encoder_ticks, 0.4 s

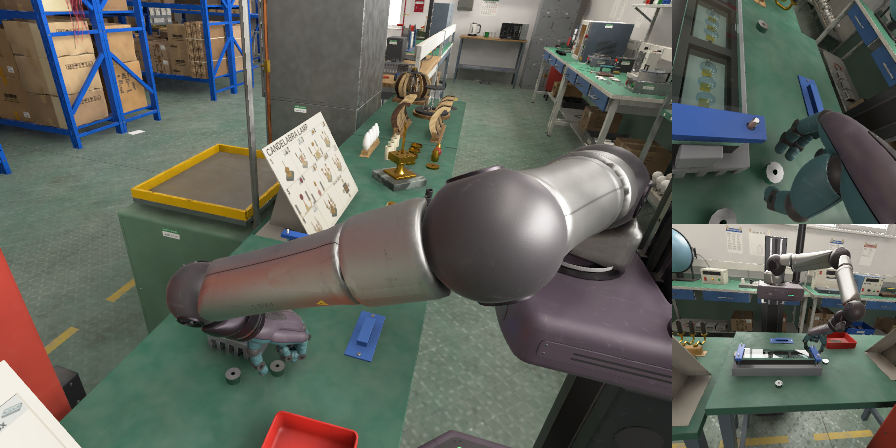R joints -63 80 -57 79 -143 -80 -53, 471 163 847, 0 0 -100, -54 -84 0, 38, tips 15 20 124, 24 73 126, 6 73 125, -10 40 66, -21 39 59. Torso joints 752. Base. Camera 258 587 1376, 24 -84 -49, -95 -30 4
1335,2956,1404,2943,426,1140,1442,38,15,20,124,24,73,126,6,73,125,-10,40,66,-21,39,59,752,0,0,2048

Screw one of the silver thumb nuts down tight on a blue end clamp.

1338,2969,1412,2937,433,1149,1447,38,15,19,124,23,73,125,6,73,125,-10,40,66,-21,39,59,752,0,0,2048
